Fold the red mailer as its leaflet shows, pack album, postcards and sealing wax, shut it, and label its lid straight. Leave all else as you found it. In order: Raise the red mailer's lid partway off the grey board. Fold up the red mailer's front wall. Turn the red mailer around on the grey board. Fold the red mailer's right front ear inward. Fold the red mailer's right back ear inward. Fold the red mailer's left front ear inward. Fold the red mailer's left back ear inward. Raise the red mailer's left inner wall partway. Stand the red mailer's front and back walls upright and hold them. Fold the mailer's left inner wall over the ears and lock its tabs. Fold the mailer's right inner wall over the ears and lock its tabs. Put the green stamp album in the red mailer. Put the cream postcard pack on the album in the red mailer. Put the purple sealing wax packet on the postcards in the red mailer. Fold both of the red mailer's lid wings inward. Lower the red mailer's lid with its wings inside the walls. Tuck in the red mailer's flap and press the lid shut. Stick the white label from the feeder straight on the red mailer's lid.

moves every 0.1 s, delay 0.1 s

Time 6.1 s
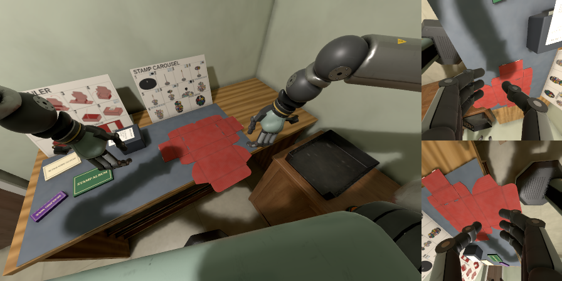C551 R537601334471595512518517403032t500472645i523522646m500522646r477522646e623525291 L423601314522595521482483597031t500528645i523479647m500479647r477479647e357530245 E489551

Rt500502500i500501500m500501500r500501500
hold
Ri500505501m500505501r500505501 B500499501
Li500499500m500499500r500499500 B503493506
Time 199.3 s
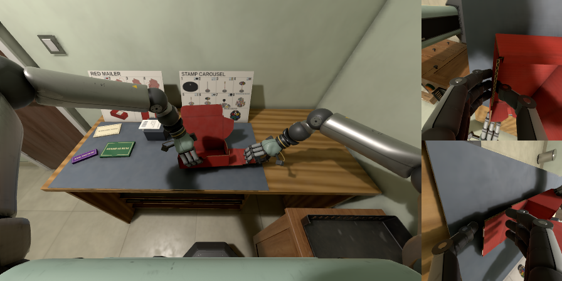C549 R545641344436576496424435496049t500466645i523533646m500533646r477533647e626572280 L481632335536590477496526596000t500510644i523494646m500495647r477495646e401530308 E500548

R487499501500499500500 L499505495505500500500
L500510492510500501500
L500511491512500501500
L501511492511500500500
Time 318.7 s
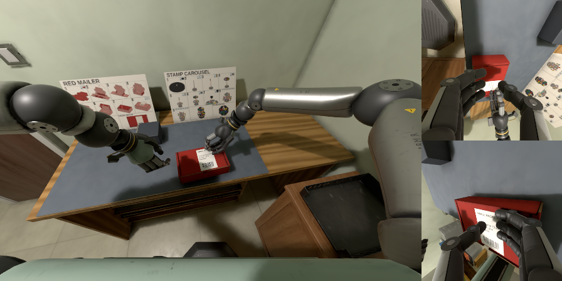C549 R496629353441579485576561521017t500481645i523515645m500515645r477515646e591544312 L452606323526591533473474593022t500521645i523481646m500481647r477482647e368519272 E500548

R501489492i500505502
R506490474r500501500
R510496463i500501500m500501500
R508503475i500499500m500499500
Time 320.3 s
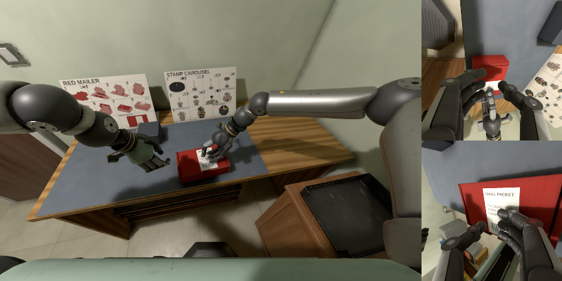C549 R493627341441579484576561520020t500481645i523519646m500519646r477518647e596542310 L452606323526591533473474593022t500521645i523481646m500481647r477482647e368519272 E500548

R502508499
R501506499
R501502498i500503502
R500494498i500504502m500504501
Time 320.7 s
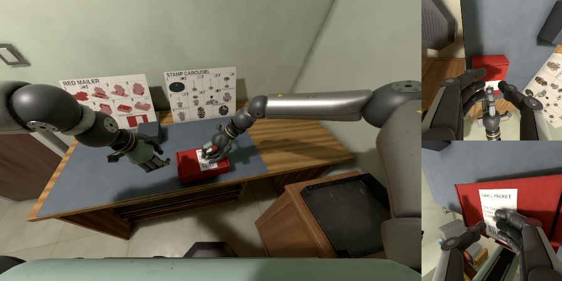C549 R493629341440579485576561521017t500481645i523515645m500515646r477516646e595544310 L452606323526591533473474593022t500521645i523481646m500481647r477482647e368519272 E500548

R497488498i500505502
R487489496i500503501
R481496493i500501500m500500501
R487504494i500499500m500499500
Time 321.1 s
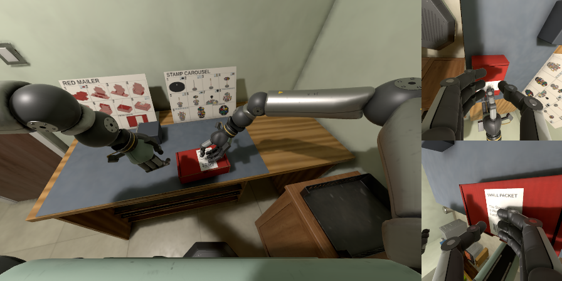C549 R490626340441579484576561520020t500481645i523519647m500519647r477518647e594542310 L452606322526591533473474593022t500521645i523481646m500481647r477482647e368519272 E500548

R496508498m500499500
R501510499
R502509499
hold
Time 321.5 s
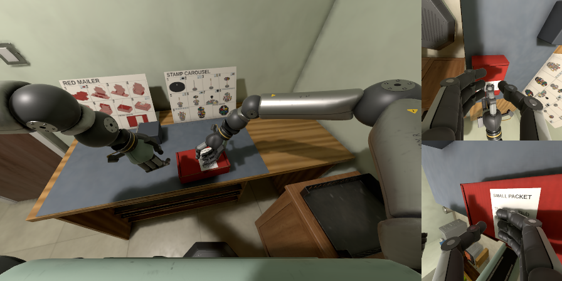C549 R487629339441579484576561520018t500481645i523516646m500517646r477518647e592544312 L452606323526591533473474593022t500521645i523481646m500481647r477482647e368519272 E500548

R500502499i500504501m500503501
R500494499i500506501m500504501
R502483499m500505501r500503501
R509472499499503500500m500502500r500501500
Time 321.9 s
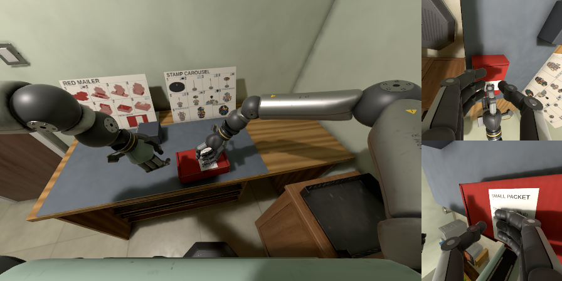C549 R487629339441579484576561520018t500481645i523516646m500517646r477517646e591544312 L452606323526591533473474593022t500521645i523481646m500481647r477482647e368519272 E500548

R520470498497506499500i500500501
R533475498495510497500i500499500m500499500
R542483497494512496500e528487481
R546486498493514496500
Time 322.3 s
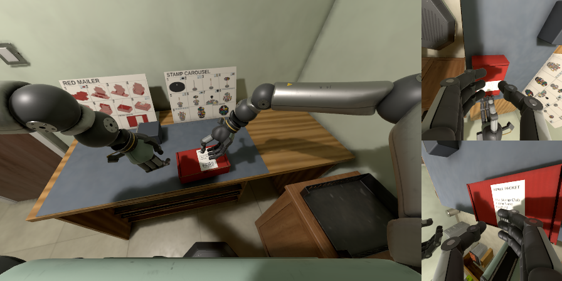C549 R495617339441580487579560511020t500481645i523519647m500519646r477518646e600538307 L452606322526591533473474593022t500521645i523481646m500481647r477482647e368519272 E500548

R546487499493514495500
R545487498494514495500
R545486498494514495500
R544486498493514496500
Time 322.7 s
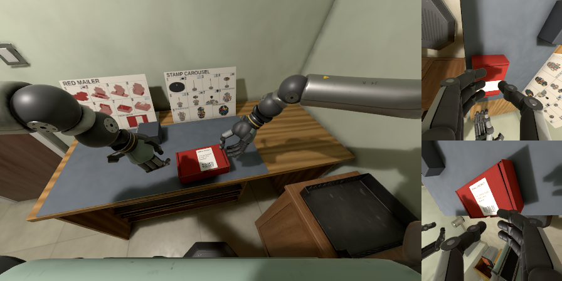C549 R515612339444583491583555487020t500481645i523518646m500518647r477518646e613535296 L452606323526591533473474593022t500521645i523481646m500481647r477482647e368519272 E500548

R544486498493513496500
R545487498493513495500
R538489499494512495500e513493482
R520493499
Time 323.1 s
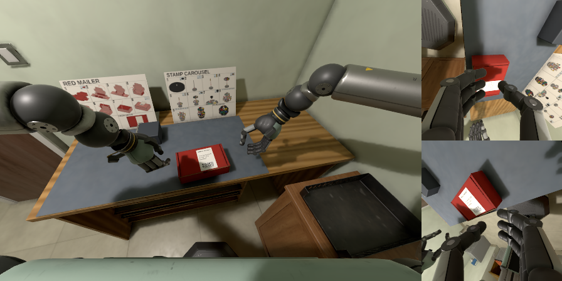C549 R535606338448585494581547465019t500481645i523518646m500518647r477518646e623533285 L452606323526591533473474593022t500521645i523481646m500481647r477482647e368519272 E500548

R506497499499502499500
hold
hold
hold
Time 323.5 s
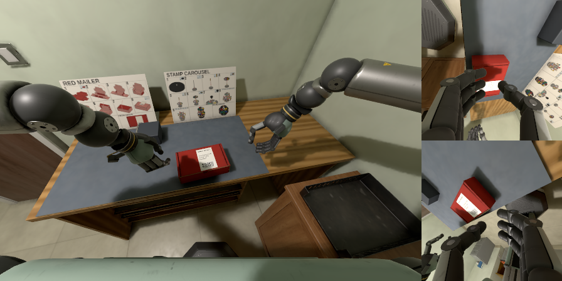C549 R541604338449586494579544458019t500481645i523518646m500518647r477518646e624532282 L452606323526591533473474593022t500521645i523481646m500481647r477482647e368519272 E500548

hold
R499499499
hold
R499500499
hold
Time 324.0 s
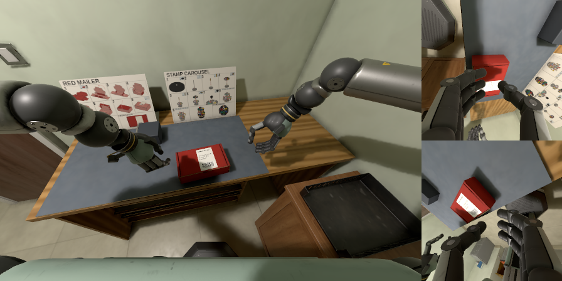C549 R540604338450586494580544458019t500481645i523518646m500518647r477518646e624532283 L452606323526591533473474593022t500521645i523481646m500481647r477482647e368519272 E500548

hold
R504495500t500498500i500501500m500501500r500501500 L496495497i500499501r500499500e494508497
R509491502t500495500i500504500m500504500r500504500 L492491496t500504500i500496501m500496500r500496500e488522495
R508490502t500492500i500508500m500508500r500508500 L493492496t500507500i500492501m500493500r500492500e487534501
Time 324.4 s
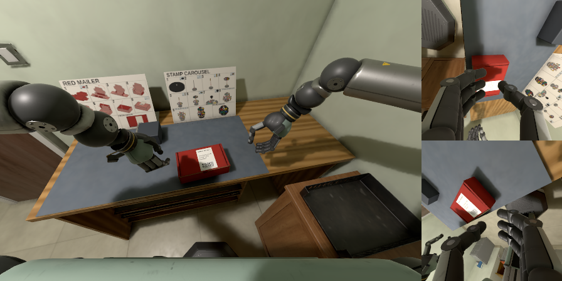C549 R541604338450586494580544458020t500481645i523518646m500518647r477518646e624532282 L452605322526591533473474593022t500521645i523481646m500481647r477481647e367520271 E500548

R505493500t500489500i500510500m500510500r500510500 L493494497t500510500i500490500m500490500r500490500e490537505
R505495500t500488500i500511500m500512500r500511500 L494495498t500512500i500489500m500489500r500488500e492538507
R506495501t500487500i500512500m500512500r500512500 L495494498t500513500i500488500m500488500r500488500e495540509
R507493501t500488500i500511500m500511500r500511500 L494493498t500511500i500489500m500489500r500489500e497538508
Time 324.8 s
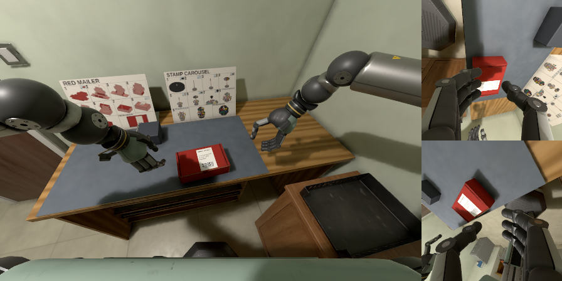C549 R544601340450586494580544458039t500471645i523528647m500528647r477528646e625531281 L449602321526591533473474593040t500529645i523472647m500472647r477472647e362536272 E500548

R508492501t500492500 L492492497e499526503
R508492501 L491491497
R509491501 L491489496
R510489502 L490489496500500500500
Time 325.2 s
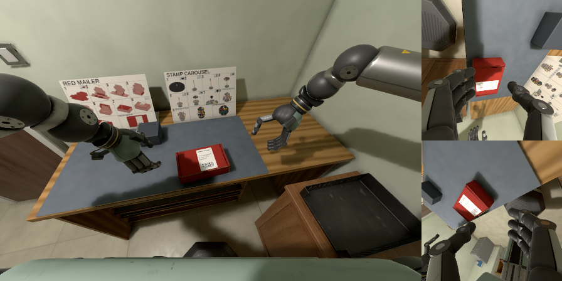C549 R547598340450586494580544458060t500461645i523538647m500538647r477538646e625530280 L445599321526591533473474593060t500539645i523462647m500462647r477462647e360547272 E500548

R511489502 L490489496
R510491502 L491490496e495494488
L495494497
R501497499
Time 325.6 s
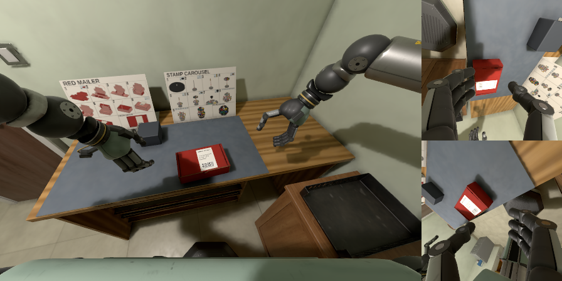C549 R552594342450586495580544458061t500460645i523539647m500539647r477539646e626528278 L441595320526591533473474593061t500540645i523461647m500461647r477461647e358545267 E500548

hold
hold
hold
hold
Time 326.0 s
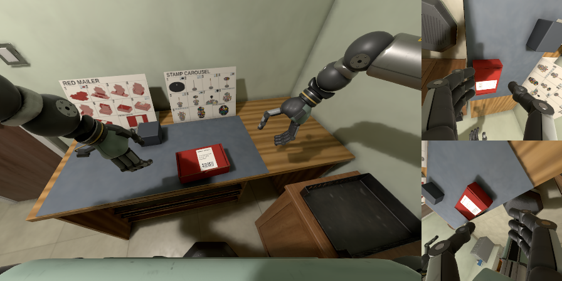C549 R552593342450586494580544458061t500460645i523539647m500539647r477539646e626528278 L440594319526591533473474593061t500540645i523461647m500461647r477461647e358544266 E500548

hold
hold
R500500499
hold
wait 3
